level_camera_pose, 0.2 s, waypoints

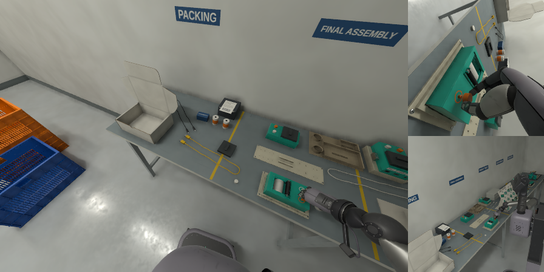R 379 542 146, 29 90 31, -73 0 68, 6, tips 13 25 105, 13 52 106, 6 37 56, -8 35 50. Base. Camera 620, 0 77 64, 100 0 0
R595636287529590531427500568006t500500500i500500500m500500500r500500500 B500500500

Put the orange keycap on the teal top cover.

R595636287529590534427498568000t501505499i501494499
